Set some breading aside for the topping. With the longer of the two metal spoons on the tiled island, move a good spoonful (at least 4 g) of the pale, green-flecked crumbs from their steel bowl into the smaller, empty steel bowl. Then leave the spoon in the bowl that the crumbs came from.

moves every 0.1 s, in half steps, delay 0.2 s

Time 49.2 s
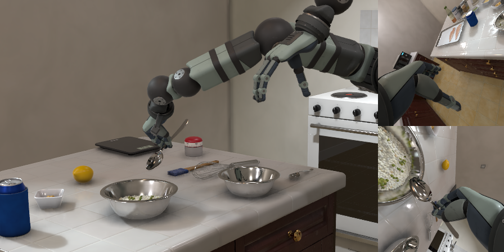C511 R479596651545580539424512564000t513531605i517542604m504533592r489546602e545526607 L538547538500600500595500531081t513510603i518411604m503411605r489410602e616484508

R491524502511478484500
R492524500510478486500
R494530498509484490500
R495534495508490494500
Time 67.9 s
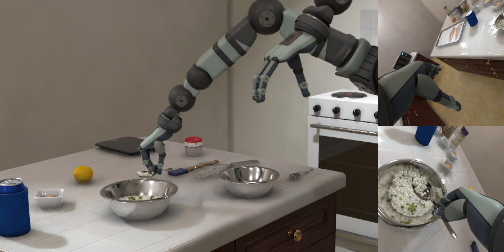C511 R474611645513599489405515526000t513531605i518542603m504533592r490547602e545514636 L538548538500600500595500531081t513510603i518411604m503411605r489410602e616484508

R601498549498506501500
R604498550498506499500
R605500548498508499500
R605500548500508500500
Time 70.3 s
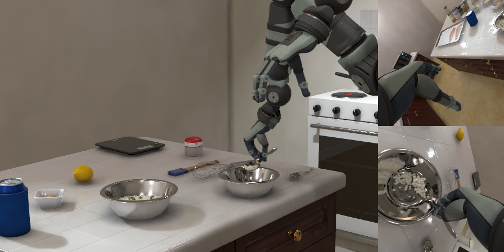C511 R544615682529595511414520547000t513531605i518542603m504533592r490547602e557498645 L538548539500600500595500531081t513510603i518411604m503411605r489410602e615484508

R496484491528504473500
R494486490525506472500
R493488490521508470500
R490488491519510468500
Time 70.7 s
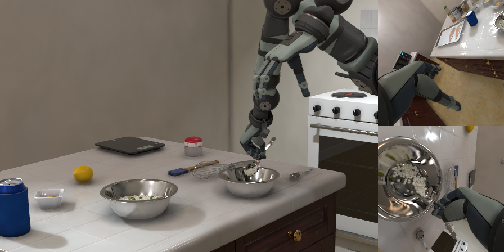C511 R544612680546584530419526553000t513531605i518542603m504533592r490547602e552504622 L538548538500600500595500531081t513510603i518411604m503411605r489410602e615484508

R490490491519514468500
R491492489517516467500
R493492490515518469500
R492492492512520470500
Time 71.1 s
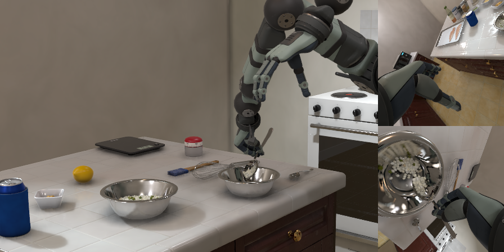C511 R542610679564569536429533562000t513531605i518542603m504533592r490547602e551511611 L538548538500600500595500531081t513510603i518411604m503411605r489410602e615484508

R494494492512522470500
R494494492512524470500
R494494492512526472500
R494496492511526474500
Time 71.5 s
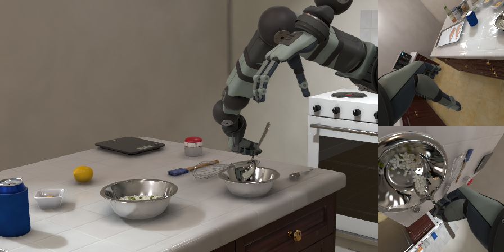C511 R541608676583546530450541576000t513531605i518542603m504533592r490547602e547519608 L538548538500600500595500531081t513510603i518411604m503411605r489410602e615484508

R494496492511528476500
R495496495510528478500
R497496497509524482500
R497498497508520486500
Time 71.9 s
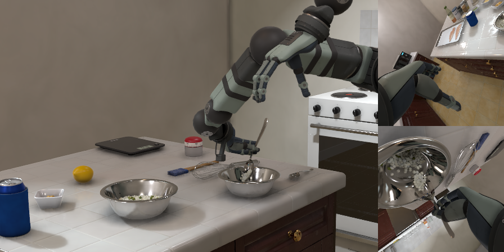C511 R539607674595528515474541587000t513531605i518542603m504533592r490547602e543531609 L538548538500600500595500531081t513510603i518411604m503411605r489410602e615484508

R499498496505516489500
R501498496504510493500
R502496499503506497500
R502498499501502498500i500499500
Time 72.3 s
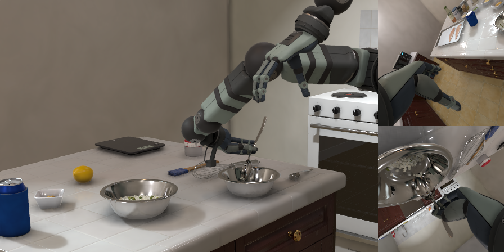C511 R538607673598518503490539592000t513531605i518542603m504533592r490547602e540540612 L538548538500600500595500531081t513510603i518411604m503411605r489410602e615484508

R504498499
hold
hold
hold
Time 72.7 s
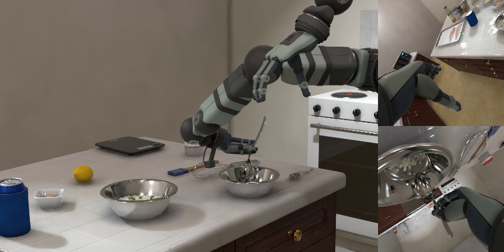C511 R538606673599516502492538592000t513531605i518542603m504533592r490547602e540542613 L538548538500600500595500531081t513510603i518411604m503411605r489410602e616484508

R503476497496496505500
R504454493493492510500
R501438488489486516500
R494438486487482517500
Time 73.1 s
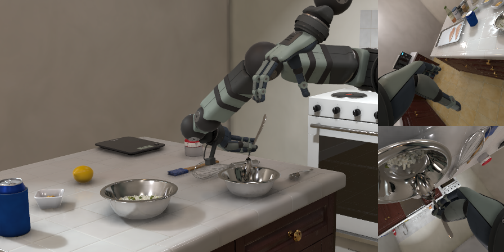C511 R538604673598519504489540591000t513531605i518542603m504533592r490547602e540539612 L538548539500600500595500531081t513510603i518411604m503411605r489410602e615484508

R481456486486478521500
R468480489488476522500
R451494489490472522500
R437498487492470523500
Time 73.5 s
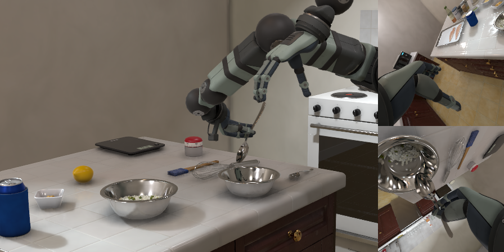C511 R535594671594532514471545585000t513531605i518542603m504533592r490546602e546524608 L539547538500600500595500531081t513510603i518411604m503411605r489410602e616484508

R426500482494470521500
R419498477494468521500i500500499
R413500476494468521500
R408500474496468522500
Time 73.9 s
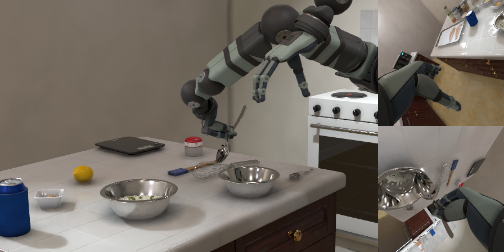C511 R521594668583547531448543573000t513531605i518542603m504533592r490546602e549519606 L538548538500600500595500531081t513510603i518411604m503411605r489410602e615484508

R401502475496468522500i499499500
R397500474497466520500
R397502474497468520500
R400502472499470518500
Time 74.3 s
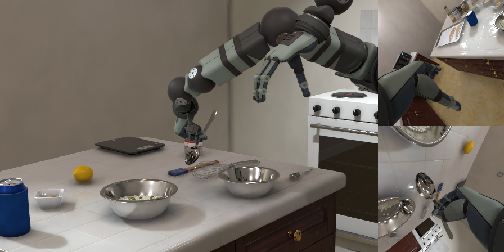C511 R500595663565560547426536557000t513531605i517543603m504534592r490546602e548520605 L538548538500600500595500531081t513510603i518411604m503411605r489410602e615484508

R409500475500472516500
R423500479498476514500
R442498486499482512500
R463500492500488508500
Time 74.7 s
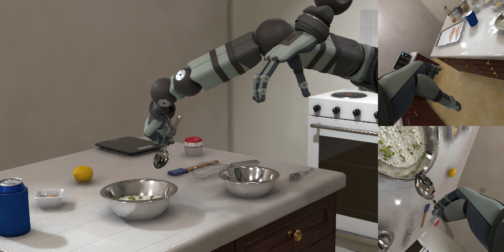C511 R478595658546567558412527539000t513531605i517543603m504533592r490546602e545526606 L538548538500600500595500531081t513510603i518411604m503411605r489410602e616484508

R483498495
R497498497499498502500
hold
hold
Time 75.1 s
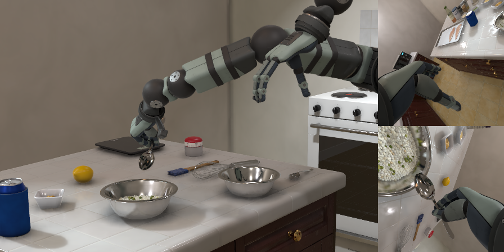C511 R470596656539569561408523533000t513531605i517543603m504533592r490546602e543530608 L538548538500600500595500531081t513510603i518411604m503411605r489410602e616484508

hold
hold
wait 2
R498502501503494497500
R491506502506486493500
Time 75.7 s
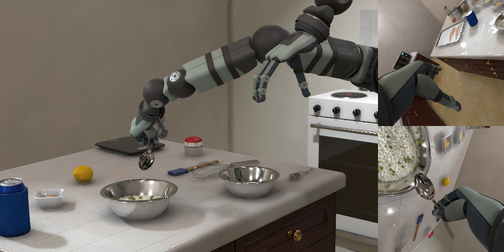C511 R470596656538569561408523532000t513531605i517543603m504533592r490546602e543530608 L538548538500600500595500531081t513510603i518411604m503411605r489410602e616484508

R487512501509480490500
R484516500510476488500
R482520497511472489500
R483522495513474491500
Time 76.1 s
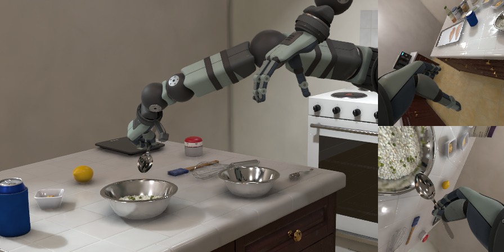C511 R468598656535564568406526524000t513531605i517543603m504533592r490546602e543533608 L538548538500600500595500531081t513510603i518411604m503411605r489410602e616484508

R487526494510480493500
R491532493508488494500
R498538491507494498500
R501542488504498499500
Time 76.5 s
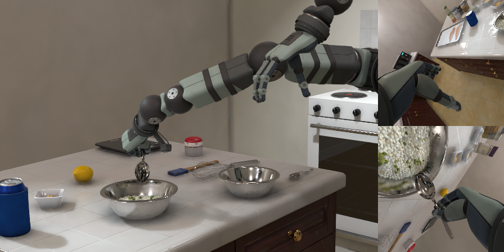C511 R464603656528556578406531511000t513531605i517543603m504533592r490546602e542539608 L538548538500600500595500531081t513510603i518411604m503411605r489410602e616484508

R502538484
R505534483502502501500
R505526481500502500500
R503518480499502498500
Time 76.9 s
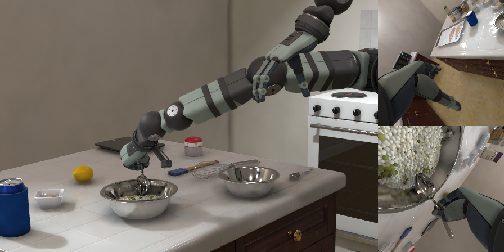C511 R463610654527554580406532510000t513531605i517543603m504533592r490546602e541547608 L538548538500600500595500531081t513510603i518411604m503411605r489410602e616484508

R502510484492502498500
R504510487488504499500
R502508486482504497500
R502512484476504495500
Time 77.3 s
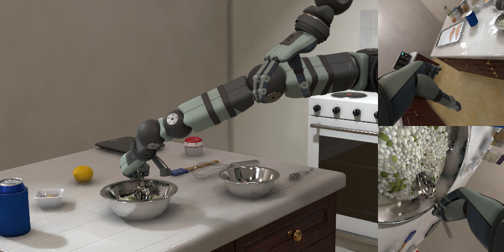C511 R463615650529555578406534511000t513531605i517543603m504534592r490546602e541552608 L538548538500600500595500531081t513510603i518411604m503411605r489410602e616484508

R503512482476504495500
R503512480476504497500
R504510478478504498500
R504510478478502496500
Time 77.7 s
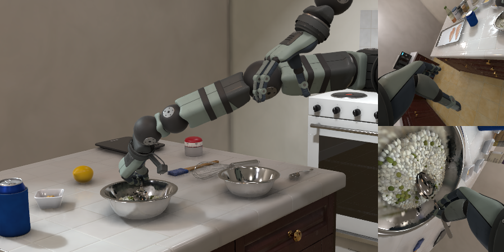C511 R463619645533566567408538508000t513531605i517543603m504534592r490546602e539550613 L538548538500600500595500531081t513510603i518411604m503411605r489410602e616484508

R505510481480502497500
R505508483484502498500
R502502484488502499500
R502500484488502499500
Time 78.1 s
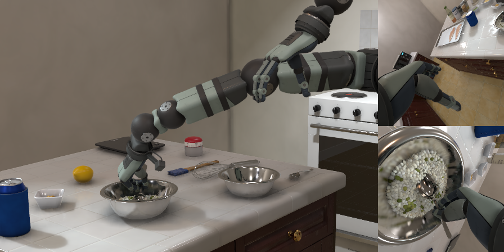C511 R463621641536574557409541504000t513531605i517543603m504534592r490546602e538550617 L538548538500600500595500531081t513510603i518411604m503411605r489410602e616484508

R503496488490502499500
R505494491488500499500
R506490493486500498500
R505486495482500497500
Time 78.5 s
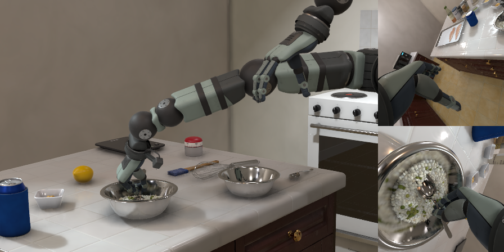C511 R462622638538578550409542502000t513531605i517542603m504534592r490546602e537550620 L538548538500600500595500531081t513510603i518411604m503411605r489410602e616484508

R504484499480502498500i500498500
R504484501478502498500
R505482504476502497500i500498499
R505482504476500497500i500499499
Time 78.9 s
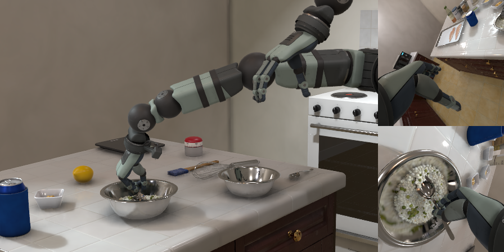C511 R463620637539584539410544496000t513531605i517543604m504533592r490546602e537546623 L538548538500600500595500531081t513510603i518411604m503411605r489410602e616484508

R505480505475500499500
R506480508475502499500
R507478510475508499500i500497499
R510480515477512500500
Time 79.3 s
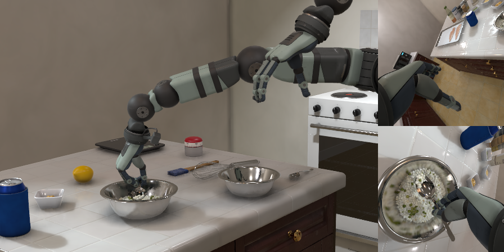C511 R463617637541588523411544489000t513531605i517543604m504533592r490546602e536543631 L538548538500600500595500531081t513510603i518411604m503411605r489410602e616484508

R512478518477516500500
R514478518479518500500
R512482516484514500500
R509488511489510501500
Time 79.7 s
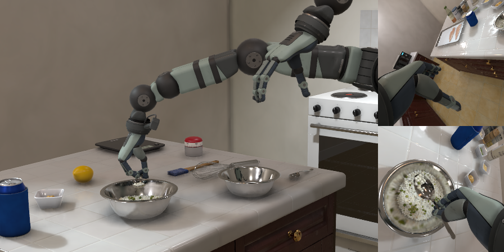C511 R464613640542591504410543490000t513531605i517542603m504533592r490546602e537539639 L538548539500600500595500531081t513510603i518411604m503411605r489410602e616484508

hold
R504496499
R505498497500500500500
R504496499
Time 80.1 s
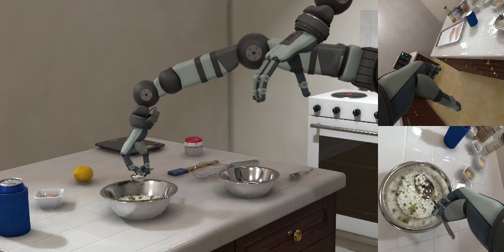C511 R464611642542591496409541493000t513531605i517542603m504533592r490546602e538536644 L538547539500600500595500531081t513510603i518411604m503411605r489410602e616484508

hold
hold
hold
hold
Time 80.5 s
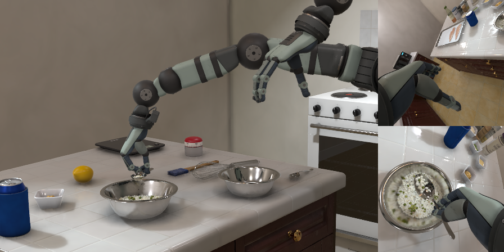C511 R464611642542591496409542493000t513531605i517542603m504533592r490546602e538536644 L538548538500600500595500531081t513510603i518411604m503411605r489410602e616484508

R505498497
hold
hold
hold
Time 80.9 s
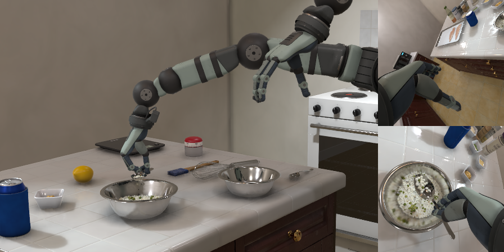C511 R464611642542591496409542493000t513531605i517542603m504533592r490546602e538536644 L538548539500600500595500531081t513510603i518411604m503411605r489410602e616484508

hold
hold
hold
R507492504506500500500
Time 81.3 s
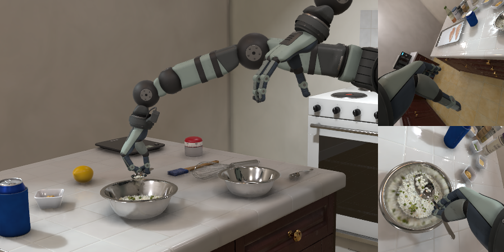C511 R464611642542591496409542493000t513531605i517542603m504533592r490546602e538536644 L538548539500600500595500531081t513510603i518411604m503411605r489410602e616484508

R509488513515498500500
R510482517525498501500
R511478522531496502500
R513476522535496501500
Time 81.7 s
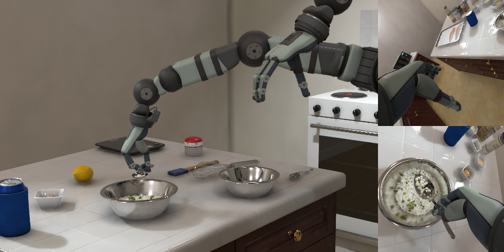C511 R465610644542591500409542494000t513531605i517542603m504533592r490546602e538534642 L538548539500600500595500531081t513510603i518411604m503411605r489410602e616484508

R512476524535496501500
R511478522537494502500
R511480520539494501500
R512482518539494501500
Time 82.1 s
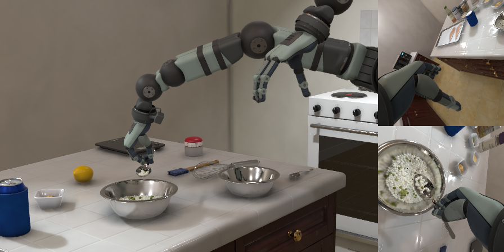C511 R467606650540588525409541503000t513531605i517542603m504533592r490546602e539529633 L538548538500600500595500531081t513510603i518411604m503411605r489410602e616484508

R513484514537494500500
R511488511537494500500
R510492507538494498500
R511496505535494499500
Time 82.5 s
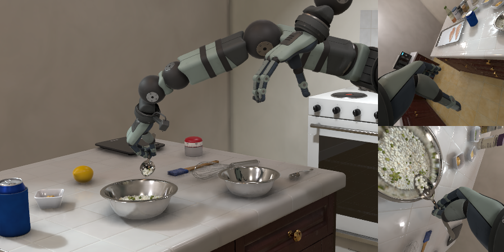C511 R468602655539578550409539510000t513531605i517542603m504533592r490546602e540527622 L538548538500600500595500531081t513510603i518411604m503411605r489410602e616484508

R510502503534494499500
R508506500529494500500
R507512496521496500500
R504516493515500500500
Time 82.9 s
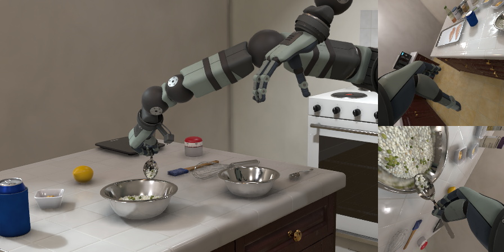C511 R469602656537563569408536516000t513531605i517542603m504533592r490546602e542533611 L538548538500600500595500531081t513510603i518411604m503411605r489410602e616484508

R502522492511502499500
R502532486507502496500
R502538480505504495500
R501536475504506495500
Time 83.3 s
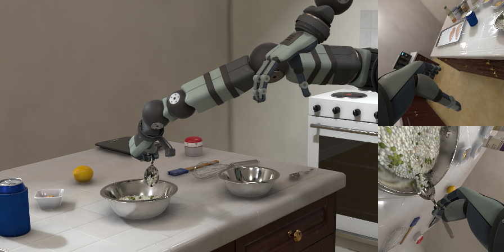C511 R470605655536555575408535519000t513531605i517542603m504533592r490546602e542540607 L538548538500600500595500531081t513510603i518411604m503411605r489410602e616484508

R501530475503506497500
R502522478499506496500
R502514480495504496500
R502510484490504499500
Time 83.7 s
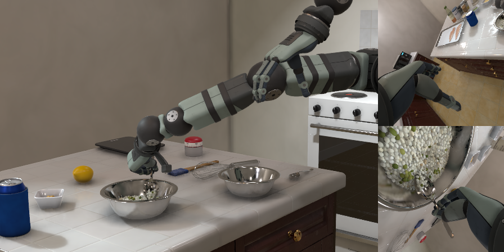C511 R469614650542551575411538523000t513531605i517542603m504533592r490546602e541550608 L538548538500600500595500531081t513510603i518411604m503411605r489410602e616484508

R504510485484502500500
R504510487479502500500
R502510486477502500500
R503514488475502499500
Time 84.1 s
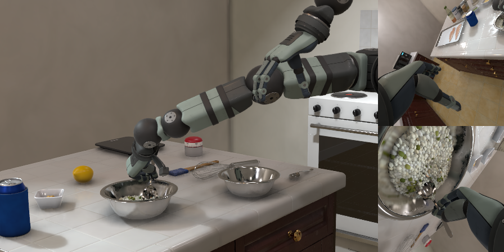C511 R469617646544557569412542522000t513531605i517542603m504533592r490546602e540552610 L538548538500600500595500531081t513510603i518411604m503411605r489410602e616484508

R503514488475502501500
R503514488475502501500
R504512487475502501500
R501508488479500500500
